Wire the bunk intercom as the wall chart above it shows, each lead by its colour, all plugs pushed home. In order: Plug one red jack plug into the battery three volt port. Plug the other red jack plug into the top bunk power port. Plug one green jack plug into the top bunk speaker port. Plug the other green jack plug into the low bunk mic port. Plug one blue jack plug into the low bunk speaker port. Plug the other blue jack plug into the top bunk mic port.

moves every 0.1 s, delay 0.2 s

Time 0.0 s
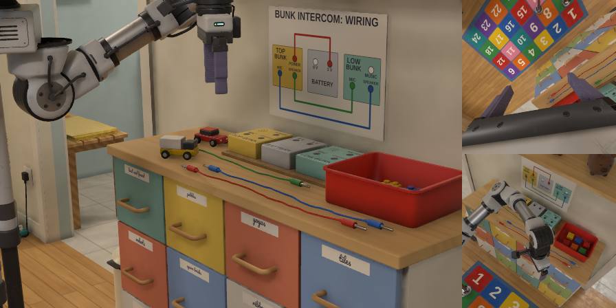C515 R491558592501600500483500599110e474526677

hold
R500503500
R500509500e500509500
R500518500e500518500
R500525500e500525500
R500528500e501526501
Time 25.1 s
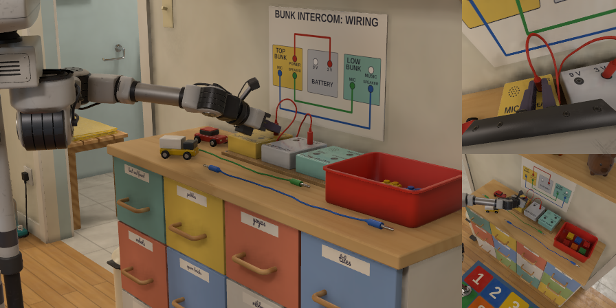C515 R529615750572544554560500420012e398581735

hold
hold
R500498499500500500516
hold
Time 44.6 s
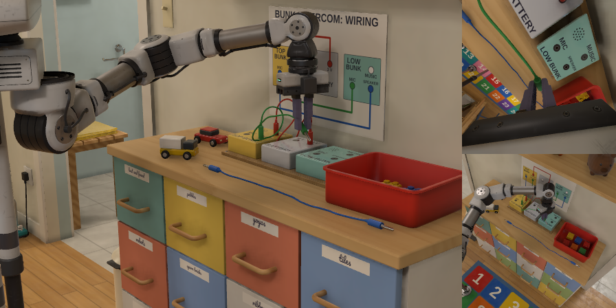C515 R540599685500600501596500526013e453559713

R504494511526530500500
R505495511526530497500
R506497511525529494500
R506499511524529492500e483497514
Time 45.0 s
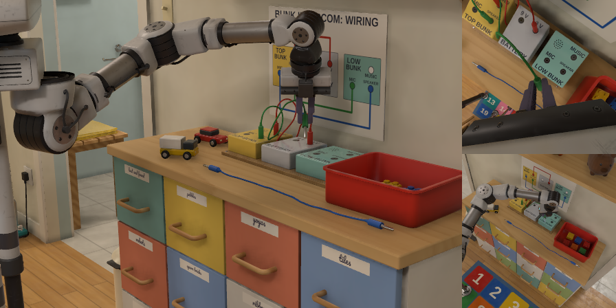C515 R541596688503595532600500490013e457551707

R506502512523529490500e480511523
R508505512522529488500e476522529
R510508514521529485500e470522529
R512512514518528484500
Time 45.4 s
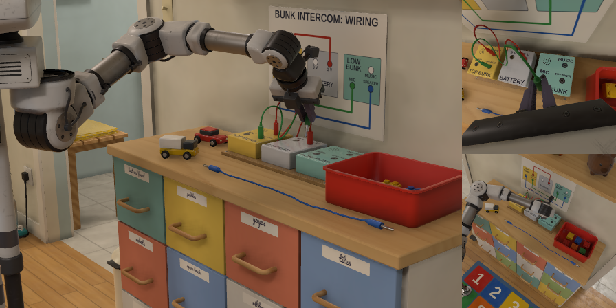C515 R544596693536574557585500447013e450549712

R511519514512521487500
R511523511507512492500
R508518507503505496500
hold
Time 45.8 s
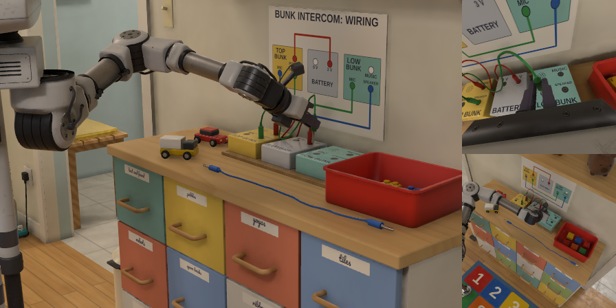C515 R548601698567552553562500422013e438557722

hold
hold
hold
hold
hold
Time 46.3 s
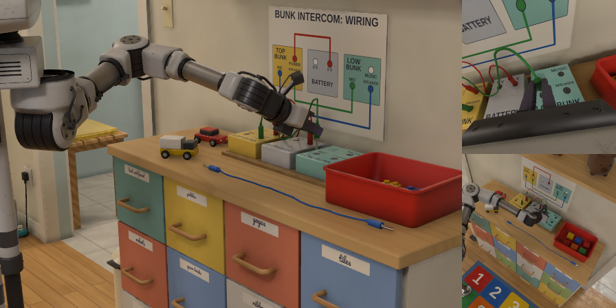C515 R550605700569549552560500420012e438561724

R500501501500500499500
R500503501501500498500
R499505501
R500506500
R500506500
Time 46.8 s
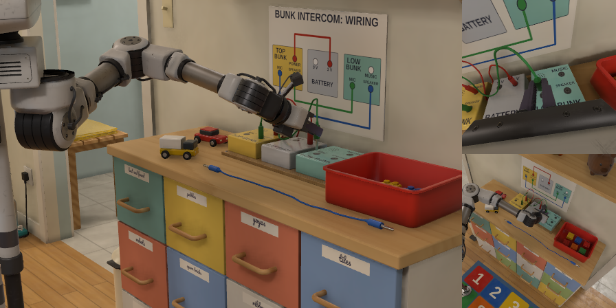C515 R550605700570548553560500420012e437561724

R500506500
R500506500
R500505500
R500504500
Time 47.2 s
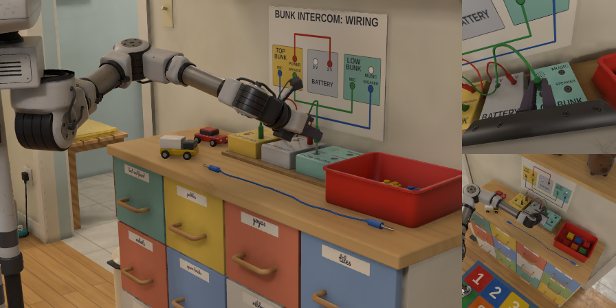C515 R550607700570548553560500420012e438563724

hold
hold
hold
R500504500
R500509500500500499500
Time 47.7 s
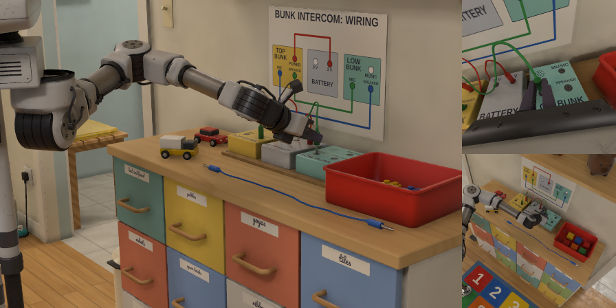C515 R550609700570548553560500420012e438564724

R500515500
R500519500
R500521500e503507500
R500524500
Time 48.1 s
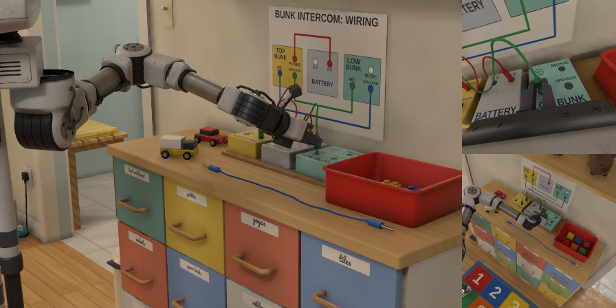C515 R550612700571546553560499420012e438566725

R500521500
R500514500
R500507500
R500500500
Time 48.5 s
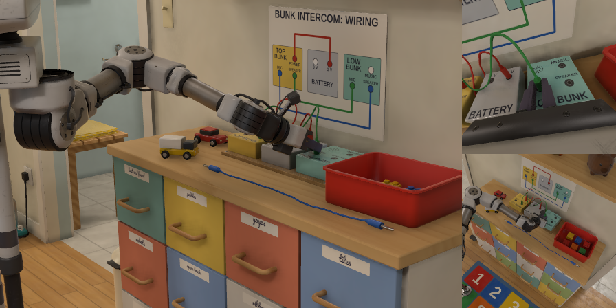C515 R550615700572544554560499420013e439568725

R500498500
hold
hold
R500499500
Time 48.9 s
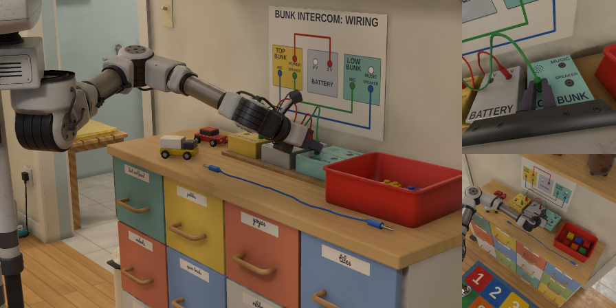C515 R550615700571547553560499420013e439567724

hold
hold
hold
R500500500
hold
hold
hold
R500500500500500500515
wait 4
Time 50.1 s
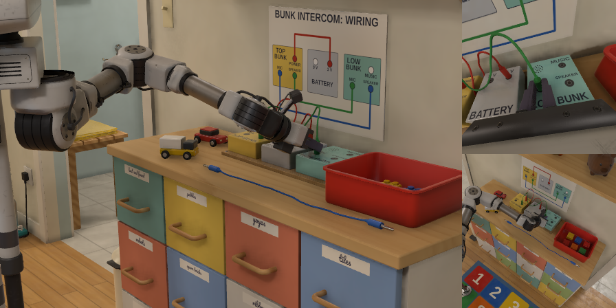C515 R550615700571547553560499420017e439567724

hold
R491492491
R483484479500499501500
R480477460498496503500
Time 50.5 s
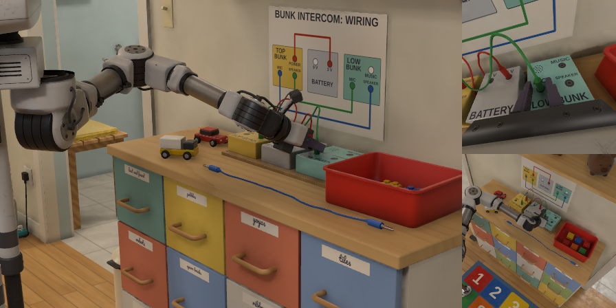C515 R550615700571547553560499420028e439567724

R483476446495492506500e530482479
R491478437489485511500e550485465
R497482436484478515540
R503488438480474517540e560491447
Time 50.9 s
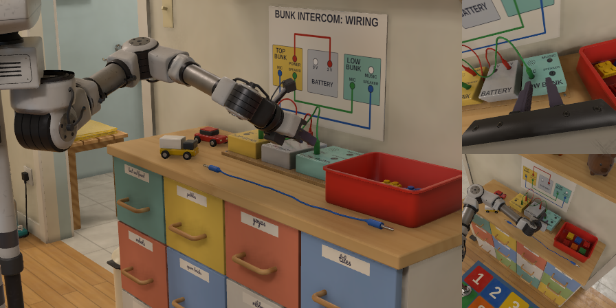C515 R543607686566551554564499423028e443562721

R506492441477474517540e551489445
R509493446476473514540e539487449
R511495449475473512540e532495454
R512499453474473509540e524498462
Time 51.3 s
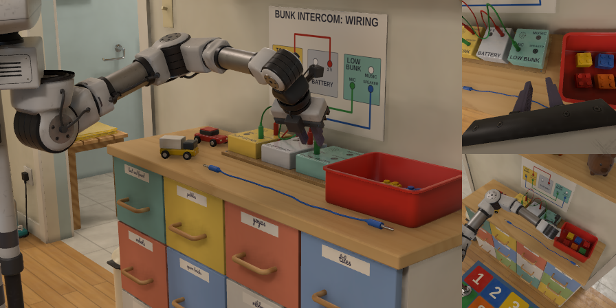C515 R543601659529580552588499452030e466557701

R514501454473473506529e519505470
R515502456472473503500
R515504456472473500500
R516508458472473498500
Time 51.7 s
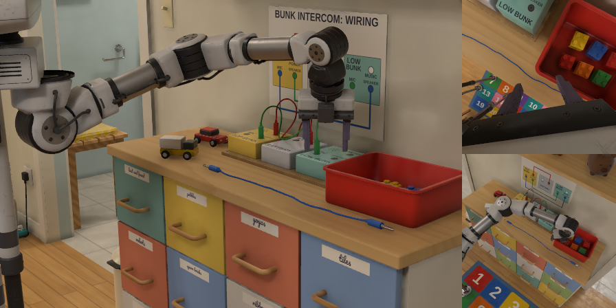C515 R547601642505595530599500484068e477556685

R517509459473473495500
R518513460474474492500
R517516462475475491500
R513516472482481492500
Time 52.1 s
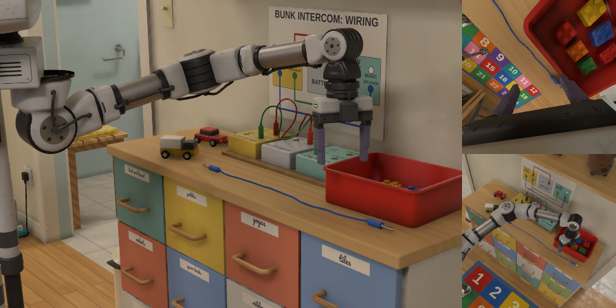C515 R554604622503599488596500527081e481564682

R508514483489488494500
R506512489493492495500
R505513490494493495500
R505512490494494496500
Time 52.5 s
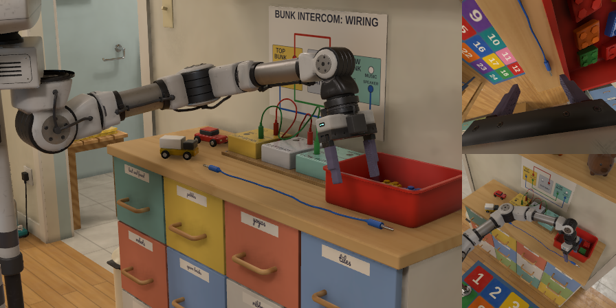C515 R559610612518593468587500549081e480573687

R504512485494495496500e497495504
R504511484494495496500e492455500
R505516491496494496500e489439496
R506523500497494497500e493462496
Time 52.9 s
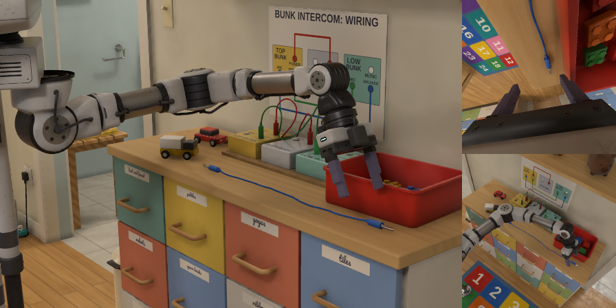C515 R561615606525589462583500556081e479576689

R503525500498497499500e499493498
R502515498
R500503499
R500499500
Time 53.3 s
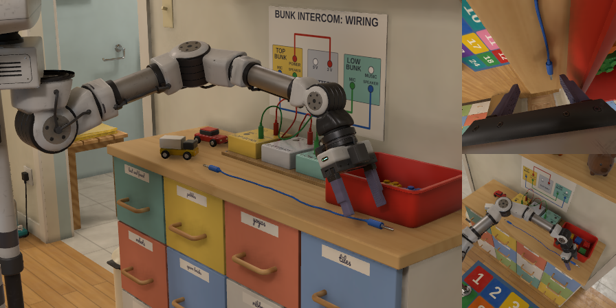C515 R562623605530587460579500561081e476561688

hold
hold
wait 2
R499507499500499500500e500496498
R499514499e500492496
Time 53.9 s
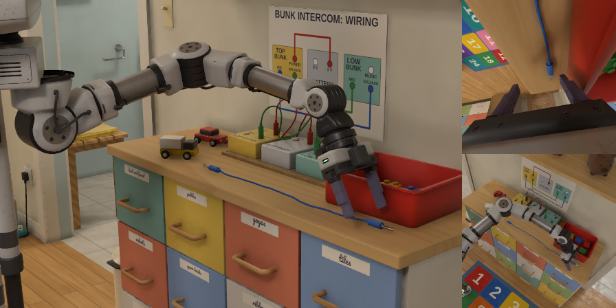C515 R562623605530587460579500561081e477561688

R499517498e501494495
R499515499e501499497
R499511500
R500506500
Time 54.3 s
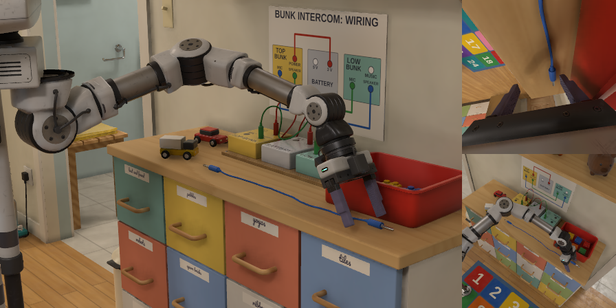C515 R562628604531587461579500561081e477559687

hold
R500501500
hold
R500500500500500500460
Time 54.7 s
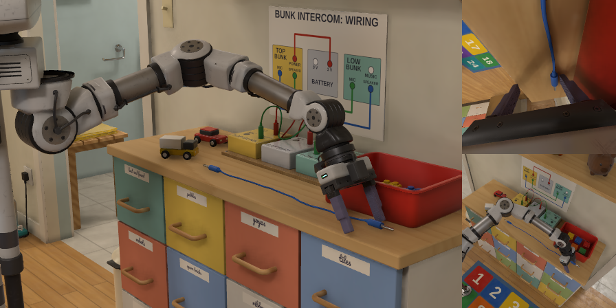C515 R562631604531587461579500561081e477560686

R500500500500500500460
R500500500500500500460
R500500500500500500460
R500500500500500500469
hold
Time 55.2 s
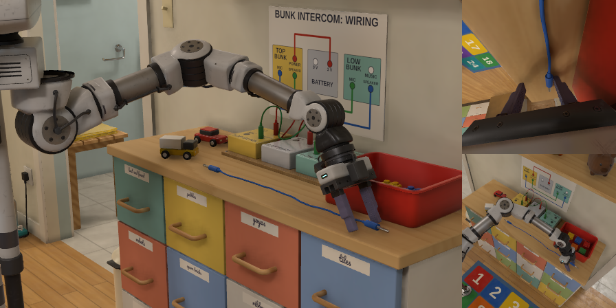C515 R562631604531587461579500561049e477560686

hold
hold
hold
hold
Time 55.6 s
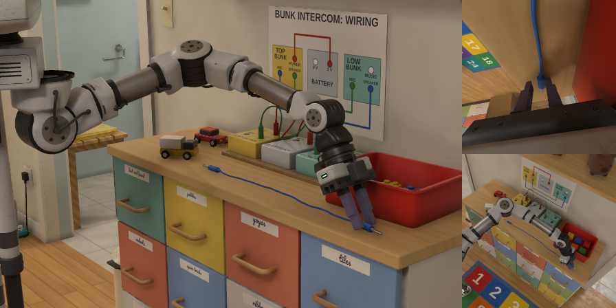C515 R562631604531587461579500561026e477560686

R500501500
R500503500
R500503500500500500474
R500502500
hold
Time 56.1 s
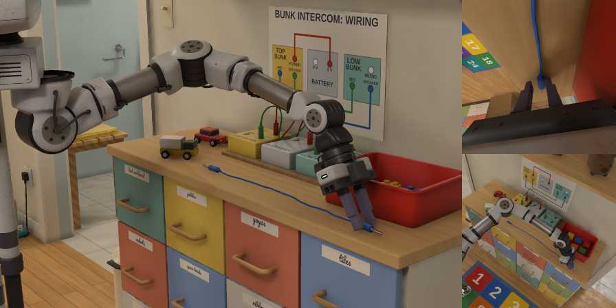C515 R562631604531587461579500561026e477560686

hold
hold
hold
hold
hold
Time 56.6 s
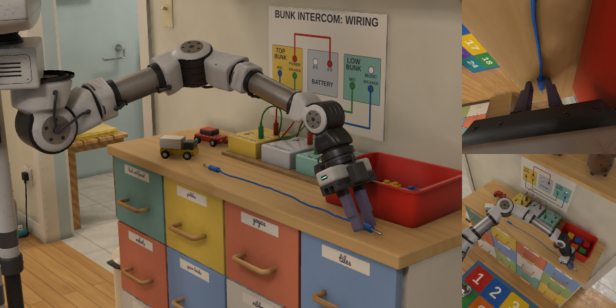C515 R562631604531587461579500561022e477560686

hold
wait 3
R500487501
R499472504
R498454515503504502500
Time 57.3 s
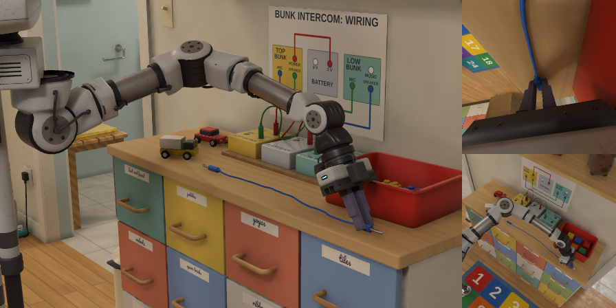C515 R562631604531587461579500561012e477560686

R497446527507509505500
R496449538514516509500
R494458543519523511500
R493468544523526511500e510493476
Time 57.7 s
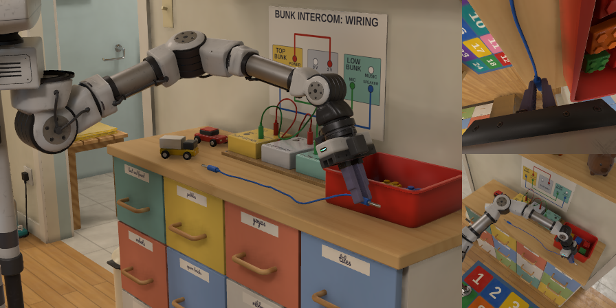C515 R561619608528588462581500559012e474554687

R493475544525527510500e512496474
R494482543526527508500e509494475
R495486542527527505500
R495489543528527502500
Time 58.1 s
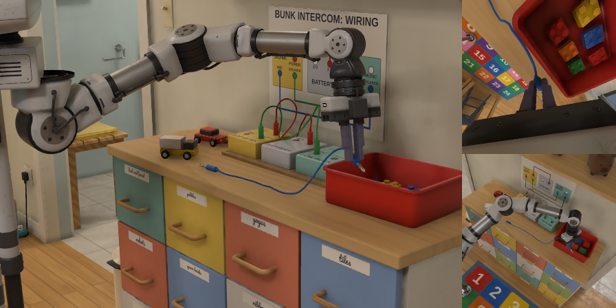C515 R560603625507598482595499532012e477550680

R495490543528527500500e494490502
R495493544527526497500e490495517
R496496543526526495500e488501528
R497498543526526492500e484506537
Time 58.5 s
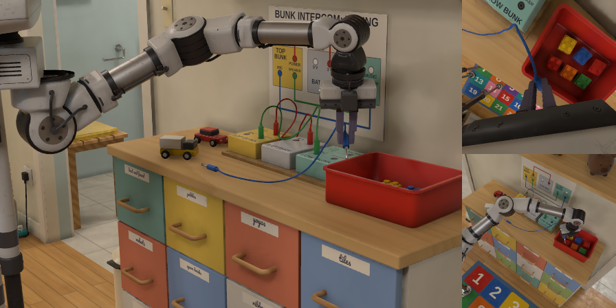C515 R557597644503597523599499489012e476546675

R498499543525526490500e479508542
R499501545524526488500e473512548
R500504546522526486500e468518552
R502510548521526484500e462527556
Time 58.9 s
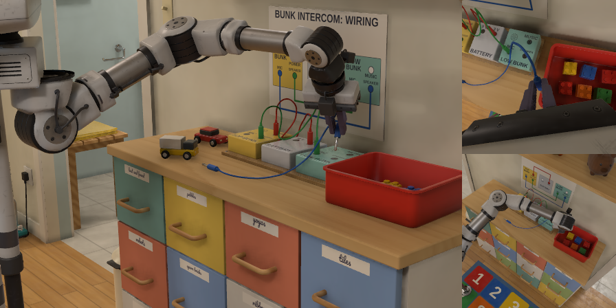C515 R556596660523585548591499458012e470547690

R503515549518525483500e457531554
R504519540512517487500
R505521527506509493500
R505515512
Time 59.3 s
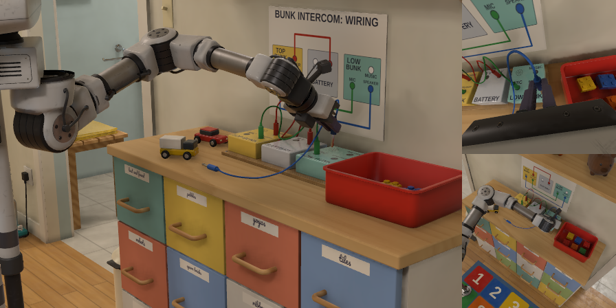C515 R557599681561557555567500425012e455557711

hold
hold
R500499500500500500500
hold
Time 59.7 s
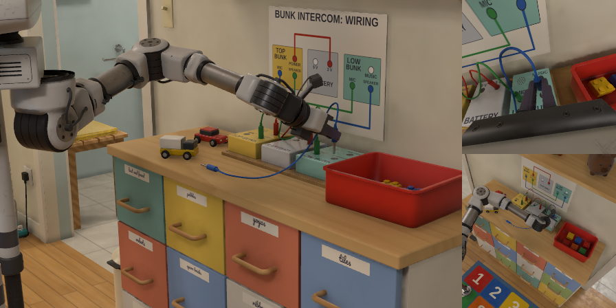C515 R559605688569550552560500420012e450562717

hold
hold
hold
R500503500501500498500
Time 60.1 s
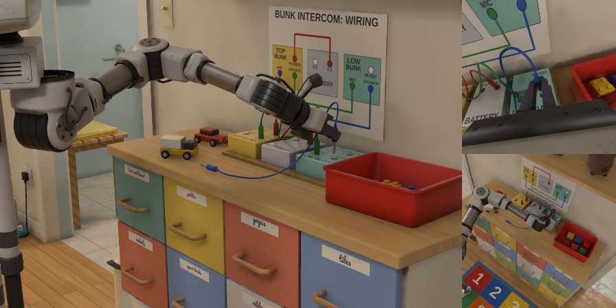C515 R559604688569550552560500420012e450562717

R500505499502500496500
R500506499502500497500
R500506499
R500506500
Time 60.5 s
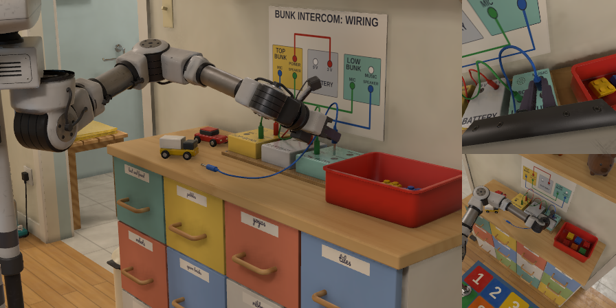C515 R559605688570548553560499420012e450562717

R500507500
R500506500
R500505500
hold
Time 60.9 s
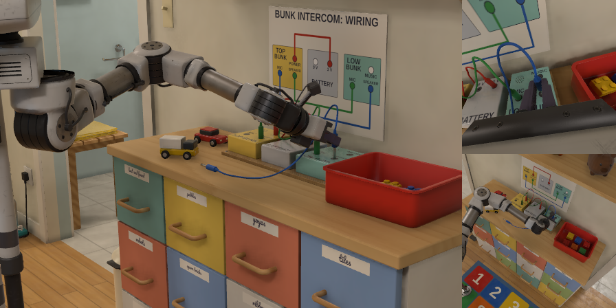C515 R559608688571546553560499420012e451564717

hold
hold
R500505499
R500510499
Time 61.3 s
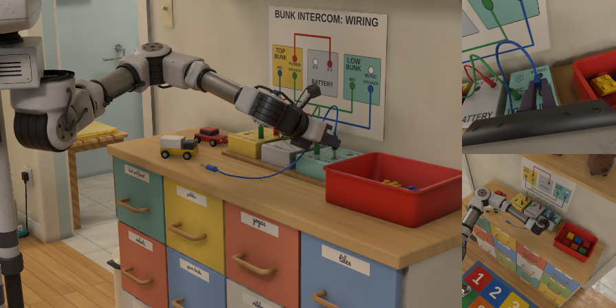C515 R559609688571547553560500420012e451565717

R500515499
R500519499
R500522499
R500524499
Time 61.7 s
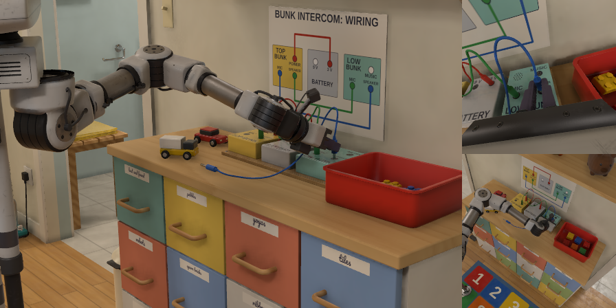C515 R559612688571546554561500420012e452566717

R500521499
R499513498
R499506499
R499499499
